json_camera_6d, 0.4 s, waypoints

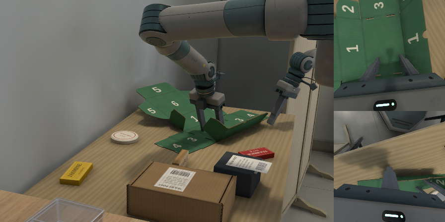R 416 41 1690, -41 89 21, -60 -8 -79, 0. L 172 72 1603, 19 82 53, 76 22 -61, 70. Base. Camera 573, 3 -95 -31
{"right": {"position": [0.416, 0.041, 1.690], "rotation": [0.688, 0.451, -0.568, -0.601, -0.084, -0.795], "gripper": 0.000}, "left": {"position": [0.172, 0.072, 1.603], "rotation": [0.624, -0.522, 0.581, 0.757, 0.221, -0.615], "gripper": 0.070}, "base": [0.000, 0.000, 0.000]}

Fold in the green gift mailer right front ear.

{"right": {"position": [0.360, 0.014, 1.722], "rotation": [0.712, 0.373, -0.595, -0.606, -0.101, -0.789], "gripper": 0.000}, "left": {"position": [0.172, 0.080, 1.607], "rotation": [0.624, -0.525, 0.579, 0.758, 0.224, -0.613], "gripper": 0.070}, "base": [0.000, 0.000, -0.001]}
